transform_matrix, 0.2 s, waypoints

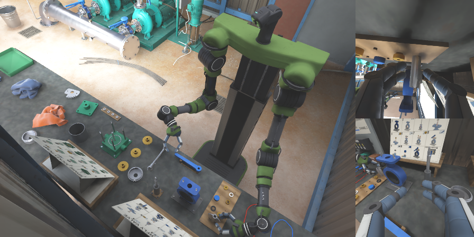R 488 -176 1009, 77 48 -41, 53 -85 0, 32, tips 0 -25 145, 12 23 147, -12 23 147. L 607 258 856, 3 -82 -57, 100 3 0, 34, tips 0 26 146, 12 -25 147, -12 -25 147. Base. Camera 1047 241 2207, -51 -35 -79, -60 80 3
right matrix: 0.347 0.531 0.773 0.488 0.216 -0.848 0.485 -0.176 0.913 -0.001 -0.409 1.009; gripper: 0.032; thumb: 0.000 -0.025 0.145; index: 0.012 0.023 0.147; middle: -0.012 0.023 0.147
left matrix: -0.021 0.999 0.026 0.607 0.572 0.033 -0.820 0.258 -0.820 -0.002 -0.572 0.856; gripper: 0.034; thumb: 0.000 0.026 0.146; index: 0.012 -0.025 0.147; middle: -0.012 -0.025 0.147
base: 0.000 0.000 0.000

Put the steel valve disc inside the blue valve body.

right matrix: 0.346 0.531 0.774 0.488 0.216 -0.847 0.485 -0.176 0.913 -0.001 -0.408 1.009; index: 0.012 0.024 0.147; middle: -0.012 0.024 0.147
left matrix: -0.021 0.999 0.026 0.606 0.572 0.033 -0.820 0.253 -0.820 -0.002 -0.572 0.853
